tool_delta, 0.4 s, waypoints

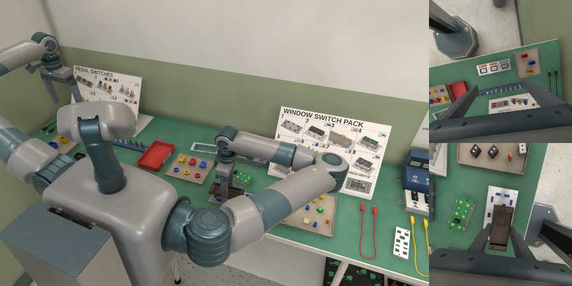R 25 930 824, 0 100 0, -34 0 -94, 53. L -625 692 1097, 0 100 0, -91 0 42, 128. Base. Camera 992, -2 64 77, 100 3 0

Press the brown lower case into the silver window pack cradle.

R526495511500501501491 L500501500500500500500 B500500500
